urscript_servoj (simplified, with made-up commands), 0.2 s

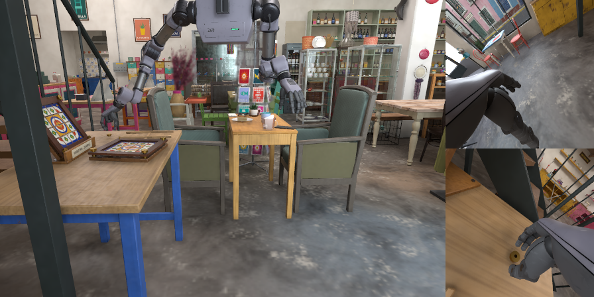R joints -51 47 76 -8 -34 125, 74 -686 832, 0 0 -100, 13 -99 0, 39, tips 15 20 124, 23 74 125, 5 74 126, -11 40 66, -27 38 59. L joints -33 -1 133 -19 -67 32, 280 320 983, 0 0 -100, -86 -50 0, 96, tips 15 12 123, 26 -105 124, 5 -106 125, -16 -106 122, -40 -102 103. Torso joints 619. Base. Camera 1601 232 1162, -95 -15 -27, -16 99 -1
right: servoj([-0.8862, 0.8138, 1.3277, -0.1465, -0.5984, 2.1815])
right: rq_move(151)
right: set_thumb([0.015, 0.020, 0.124])
right: set_index([0.023, 0.074, 0.125])
right: set_middle([0.005, 0.074, 0.126])
right: set_ring([-0.011, 0.040, 0.066])
right: set_little([-0.027, 0.038, 0.059])
left: servoj([-0.5823, -0.0087, 2.3188, -0.3355, -1.1775, 0.5611])
left: rq_move(0)
left: set_thumb([0.015, 0.012, 0.123])
left: set_index([0.026, -0.105, 0.124])
left: set_middle([0.005, -0.106, 0.125])
left: set_ring([-0.016, -0.106, 0.122])
left: set_little([-0.040, -0.102, 0.103])
set_torso([0.619])
set_base([0.000, 0.000, 0.0000])

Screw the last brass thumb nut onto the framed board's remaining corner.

right: servoj([-0.8070, 0.7708, 1.1820, -0.1919, -0.4813, 2.1227])
right: rq_move(150)
right: set_middle([0.005, 0.075, 0.125])
right: set_ring([-0.012, 0.040, 0.066])
right: set_little([-0.027, 0.038, 0.060])
left: servoj([-0.5821, -0.0097, 2.3178, -0.3368, -1.1765, 0.5608])
